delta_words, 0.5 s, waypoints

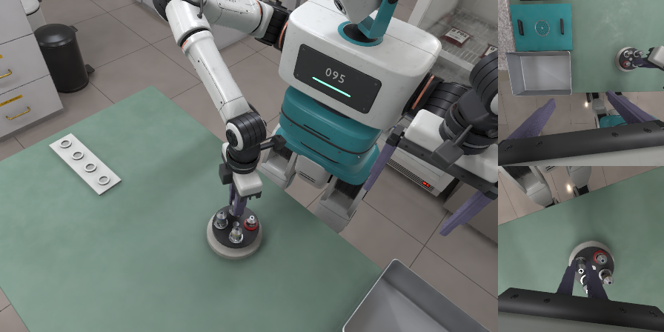R 43 745 471, 0 100 0, 34 0 -94, 22. L 320 491 333, 0 100 0, -81 0 59, 128. Base. Camera 824, 8 78 62, 100 -10 0

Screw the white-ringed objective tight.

R right 1 away 2 cw 45 close 22 L right 0 tipaway 0 B499500500
